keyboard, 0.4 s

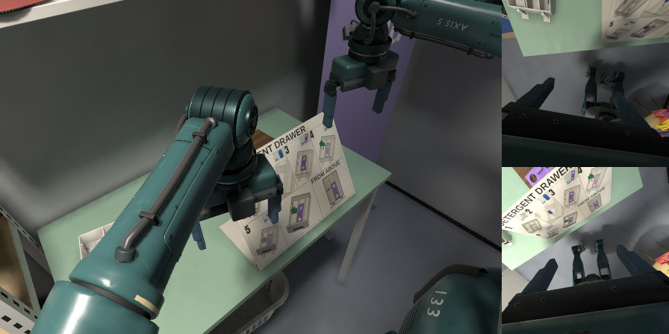R 194 348 518, 0 100 0, 93 0 36, 110. L -39 389 276, 0 100 0, 93 0 36, 110. Base. Camera 761, -3 69 73, 100 5 0

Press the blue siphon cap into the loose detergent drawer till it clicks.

B 66 -22 -6.8
